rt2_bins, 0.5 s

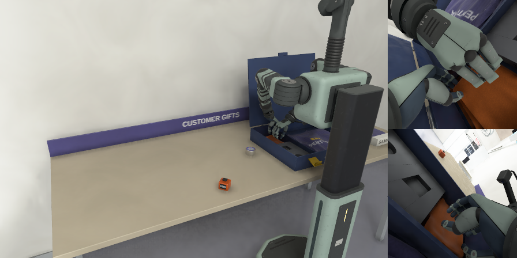R 408 -82 58, 1 21 -98, 4 98 21, 19, tips 13 24 104, 17 55 105, 3 55 105, -11 54 102. L 485 -90 56, 0 20 -98, 3 98 20, 19, tips 12 -24 104, 17 -55 105, 3 -55 105, -11 -54 102. Base. Camera -839 1064 813, 83 -39 -40, -42 -91 -1

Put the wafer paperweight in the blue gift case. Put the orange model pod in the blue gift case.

0 128 126 132 128 128 128 200 128 129 128 128 127 128 128 128 128 128 128 128 128 124 131 128 128 128 202 128 128 128 128 129 129 128 129 128 128 128 128 128 128 128
